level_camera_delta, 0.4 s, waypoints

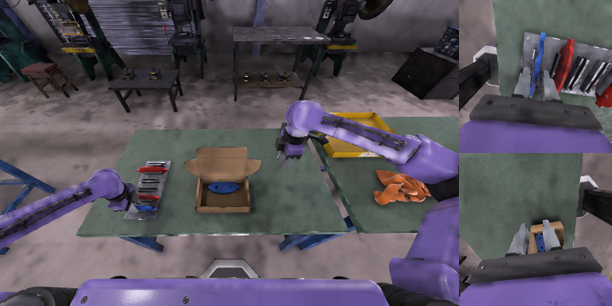R 202 464 347, 0 100 0, 2 0 -100, 31. L -399 645 243, 0 100 1, -1 -1 100, 24. Base. Head 0 50. Camera 705, 0 77 64, 100 0 0

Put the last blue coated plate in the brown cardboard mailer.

R500500500 L500490500500500500476 B500500500 E501500
